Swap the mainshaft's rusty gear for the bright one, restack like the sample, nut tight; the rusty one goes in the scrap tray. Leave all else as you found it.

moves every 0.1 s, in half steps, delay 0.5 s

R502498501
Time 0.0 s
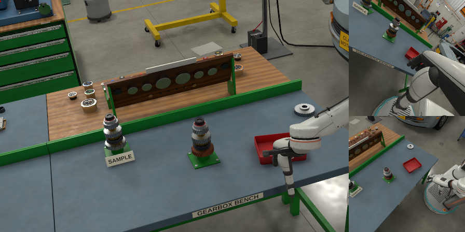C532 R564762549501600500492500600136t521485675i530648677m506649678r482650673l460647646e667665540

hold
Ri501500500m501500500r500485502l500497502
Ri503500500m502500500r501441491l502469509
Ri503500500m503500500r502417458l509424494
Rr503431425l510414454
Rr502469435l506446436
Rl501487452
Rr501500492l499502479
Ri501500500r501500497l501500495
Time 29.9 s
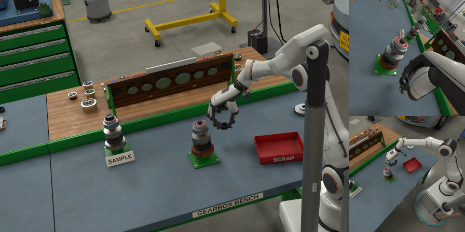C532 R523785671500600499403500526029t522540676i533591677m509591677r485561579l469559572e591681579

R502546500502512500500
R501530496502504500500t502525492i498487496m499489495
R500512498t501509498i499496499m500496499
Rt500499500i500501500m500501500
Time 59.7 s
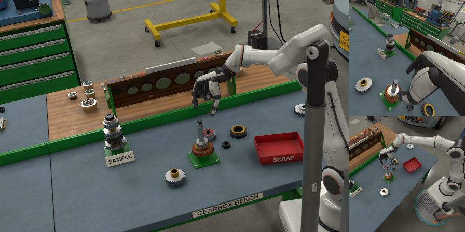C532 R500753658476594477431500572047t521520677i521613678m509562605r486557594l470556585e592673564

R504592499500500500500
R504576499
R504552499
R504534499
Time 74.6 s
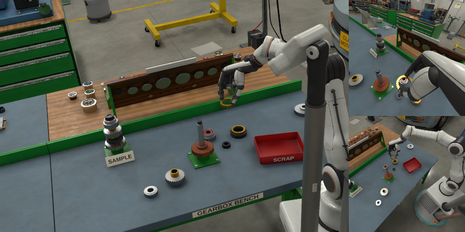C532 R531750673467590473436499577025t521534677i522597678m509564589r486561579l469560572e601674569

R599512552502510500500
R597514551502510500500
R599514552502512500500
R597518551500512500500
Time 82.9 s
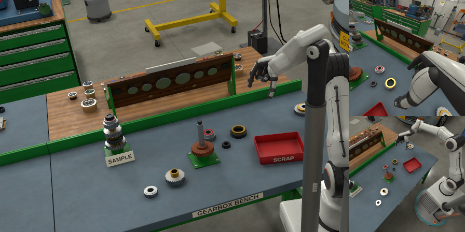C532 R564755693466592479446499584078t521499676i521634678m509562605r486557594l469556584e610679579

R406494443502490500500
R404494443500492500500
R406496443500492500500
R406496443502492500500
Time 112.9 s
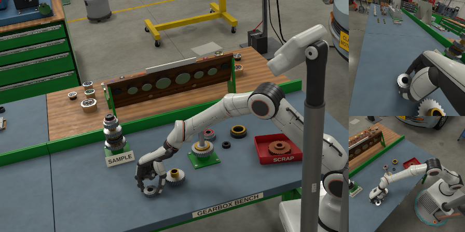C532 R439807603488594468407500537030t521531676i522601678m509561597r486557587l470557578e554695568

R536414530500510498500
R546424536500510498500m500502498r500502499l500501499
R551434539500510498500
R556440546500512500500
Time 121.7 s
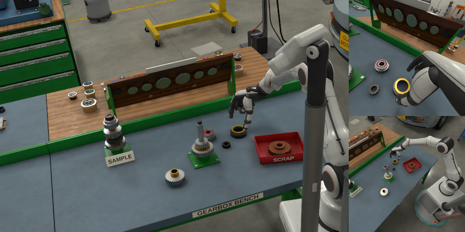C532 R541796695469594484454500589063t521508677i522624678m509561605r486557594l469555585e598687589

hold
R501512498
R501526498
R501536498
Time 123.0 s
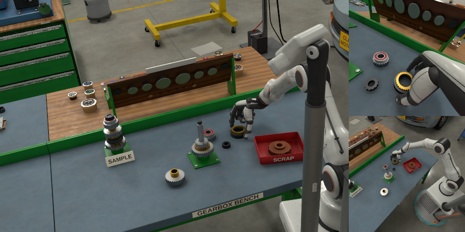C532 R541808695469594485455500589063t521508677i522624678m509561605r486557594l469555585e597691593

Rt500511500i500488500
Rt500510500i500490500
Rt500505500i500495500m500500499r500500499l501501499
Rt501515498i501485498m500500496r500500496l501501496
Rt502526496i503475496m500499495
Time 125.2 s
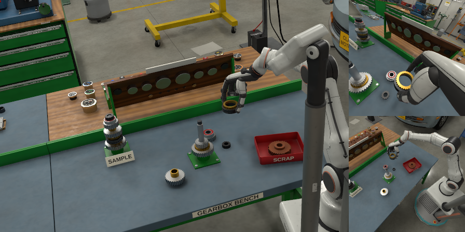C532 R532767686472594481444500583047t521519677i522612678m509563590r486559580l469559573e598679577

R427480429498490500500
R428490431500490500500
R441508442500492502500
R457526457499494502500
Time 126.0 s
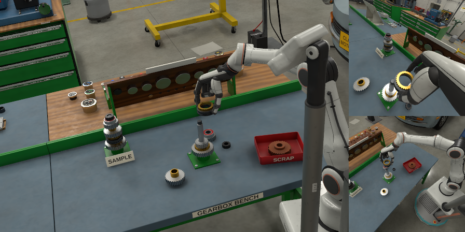C532 R503752660476594477432500573048t521519677i522612678m509564589r486560580l469559572e593673564

R504574499
R504548499
R504522499
hold
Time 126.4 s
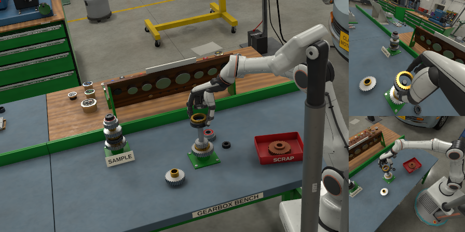C532 R496764654476594476429500571048t521519677i522612678m509564589r486560580l469559572e590674565

hold
hold
hold
hold
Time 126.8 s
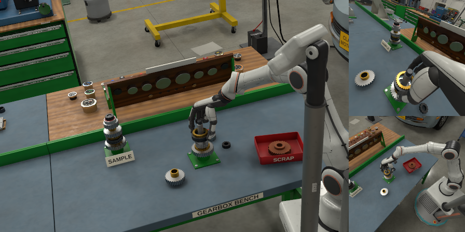C532 R496781654476594475429500571048t521519677i522612678m509564589r486560580l469559572e587677570

R505502497
R507508496
R505512497
R501512498
R501514498
R503512497
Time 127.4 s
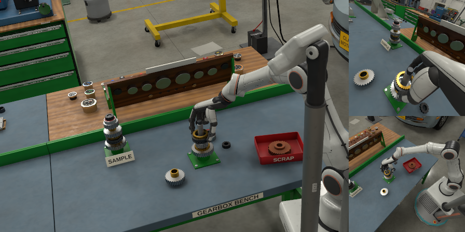C532 R496782654476594476429500571048t521519677i522612678m509564589r486560580l469559572e587677570

R504512499
R504512499
R502512500
R501510498
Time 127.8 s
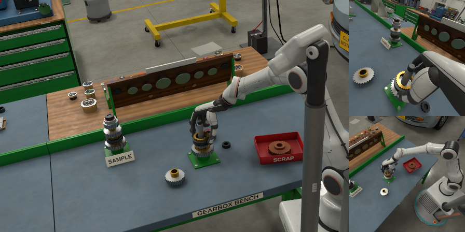C532 R496786654476594476429500571048t521519677i522612678m509564589r486560580l469559572e586678571

R503506497
hold
hold
hold
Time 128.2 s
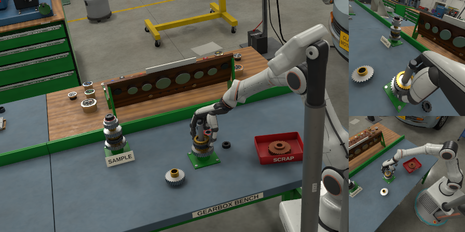C532 R497789654476594476429500571048t521519677i522612678m509564589r486560580l469559572e586679572

R501500498t501515498i501485498
Rt499500500i500499500
Rt500499500i500501500
Rt500499500i500502500
Rt500499500i500502500
Rt500498500i500502500
Rt500492500i500508500m500498506r500500504l500500503
Rt500491500i500509500m500497510r500498505l500499505
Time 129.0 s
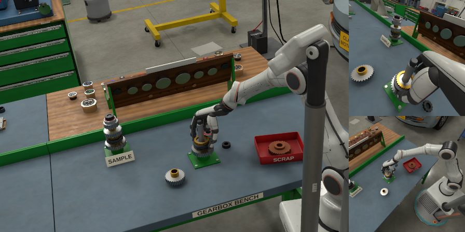C532 R497791654475594476430500571050t521517677i522614678m509564589r486560580l469559572e585679573

Rt500494500m500498512r500496506l501496506
Rm500500509r500498508l501497507
Rm499501506l500500504
Rr500501505l500501504
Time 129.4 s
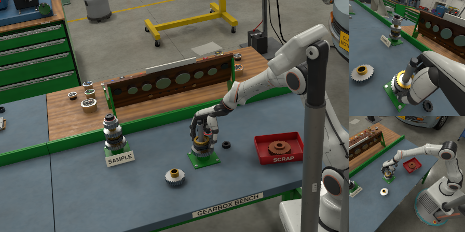C532 R497791654476594476429500571054t521515677i522616678m509564589r486560580l469559573e585679573

R502484500m500500502r500500503l501500503
R502462500r500500503l501500502
R503434497m500500501l501499501
R503408497
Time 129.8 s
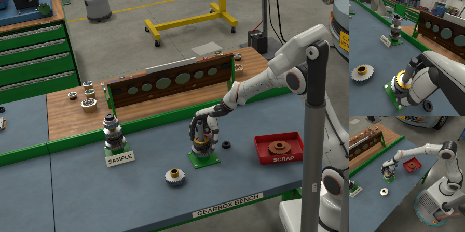C532 R497791654476594476429500571064t521508677i522625678m509562602r486557589l469555581e585679573

R502390500
R502384500
R499392496
R496406491500498498500
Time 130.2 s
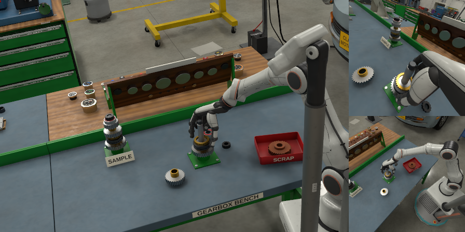C532 R496786654475594476430500571064t521508677i522625678m509562605r486557594l470556584e586678572

R479434474500494498500t500498500i500502500
R455462451500492500500
R439490435500490500500
R432506424498490500500
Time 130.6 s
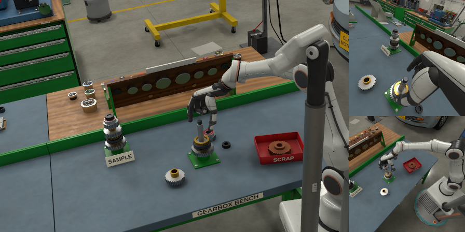C532 R497763654475594476430499571064t521508677i522625678m509562605r486557594l470555584e590674565

R433520426499490502500
R435532429500488502500
R443548436500488502500
R449564444499488502500
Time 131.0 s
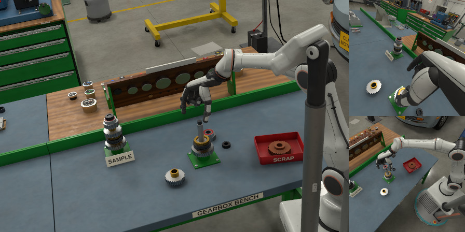C532 R490751647477594475427500568066t521506677i522626678m509562605r486557594l470555584e590672560

R458578453499488502500
R464588463500488502500
R475596473500490502500
R486604483500492502500
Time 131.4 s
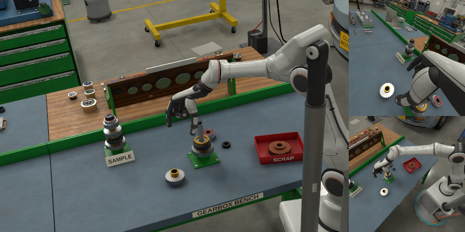C532 R475757631479594473421500562067t521506677i522626678m509562605r486557594l470555584e586672558

R493596489500494502500
R501572496500496502500
R504542499500498502500
hold
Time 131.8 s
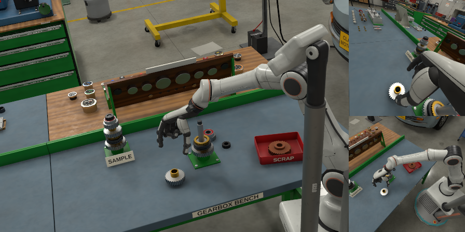C532 R466774622482594471416500554067t521506677i522626678m509562605r486557594l470555584e579675560

R502500500
hold
hold
R504516499
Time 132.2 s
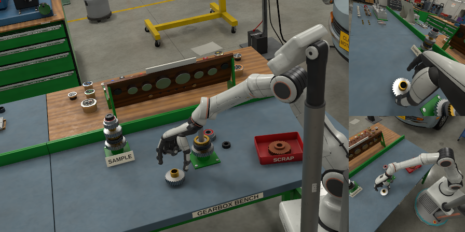C532 R464793620483594470413500550067t521506677i522626678m509562605r486557594l470555584e572681566

R504534499
R504546499
R504546499500500500500
R503540497
R501526498
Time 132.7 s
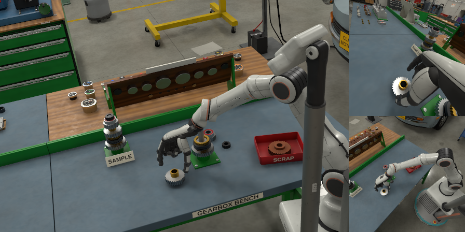C532 R464794620483594471414500550067t521506677i522626678m509562605r486557594l470555584e572681566

R502510500
hold
hold
Rt500503500i500497500
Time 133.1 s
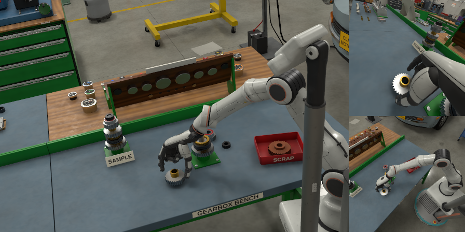C532 R464803620483594470413500550067t521506677i522626678m509562605r486557594l470555584e569684569

Rt500508500i500492500
R501498498t500512500i500488500
Rt500511500i500488500
Rt500510500i500490500
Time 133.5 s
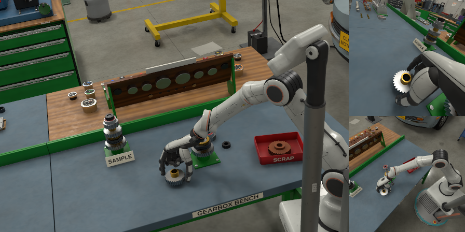C532 R465807620483594470413500550067t521506677i522626678m509562605r486557594l470555584e568686570

Rt500505500i500494500r500500499
Rt501520498i501479498m500500496r500500496l500501497
Rt502536494i503465493l501500496
R502494500t503540493i504460492m500500495r500500496l501501496
R502480500t503542492i504458491m500500495r500500496l501501496
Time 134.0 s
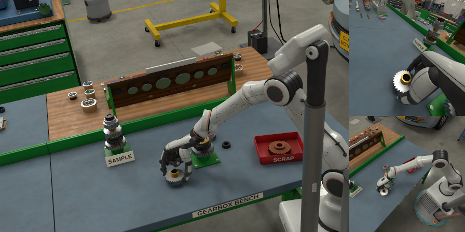C532 R465807620483594470413500550053t521515677i522616678m509562605r486557594l470555584e568686570

R502460500r500500496
R502428501500504502500m501500496r500501496l500501497
R507398504500506500500m501500496r500501496l500501497
R512384507500508500500
R515386513500510500500i506459491m500500496r499501496l500501497
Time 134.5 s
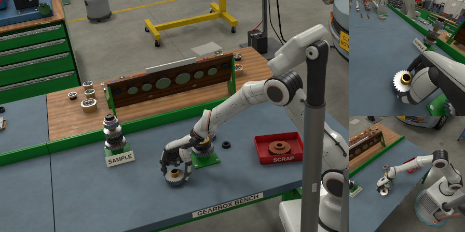C532 R464807620483594470413500550050t521517677i521614678m509562601r486557590l470556581e568686570

R521394520500510500500m500500496l500501497
R527398526500510500500
R535408535500510500500m500502498r500502498
R541416540500510500500
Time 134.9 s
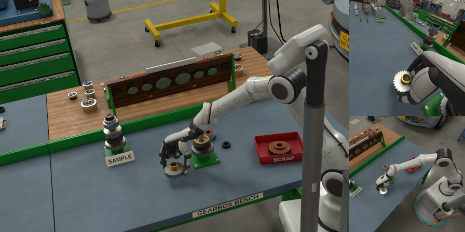C532 R465795620482594471415500552050t520517677i520614678m509562595r486558585l470558576e572681566

R546426546500510498500
R551436549500508498500
R557448558500508500500
R563456565500510500500
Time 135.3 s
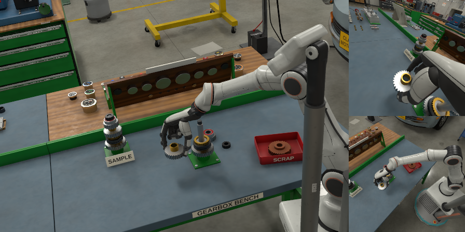C532 R469773624480594472419500559050t520517677i522614678m509562591r486558581l469559573e581675560

R568466570500510500500
R565476564500506500500
R554486553500504500500
R538490536500504500500t506542491m500500499r499501499
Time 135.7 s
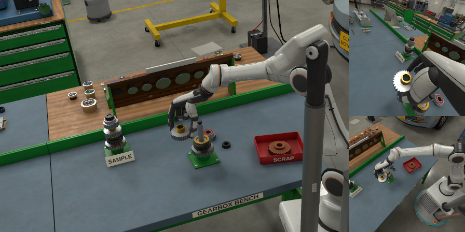C532 R478759634478594474424500565051t520517677i522614678m509564590r486560580l469559573e587672558

R521494518
hold
hold
hold
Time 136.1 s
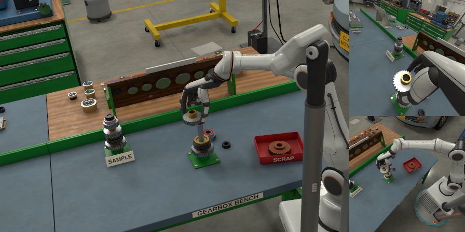C532 R491752649476594475428500569051t520517677i522614678m509564590r486560580l469559573e590672561

Rt504540492i504460491
hold
R503492497t503538493i503462492
hold
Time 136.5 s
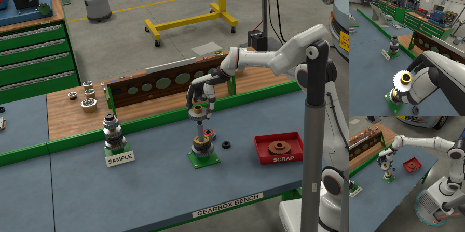C532 R496752654475594475429500571051t521517677i522614678m509564589r485561580l469559572e591673563

R503490497t503537493
Ri504463493
Rt503536494i505464493
hold
R504498499
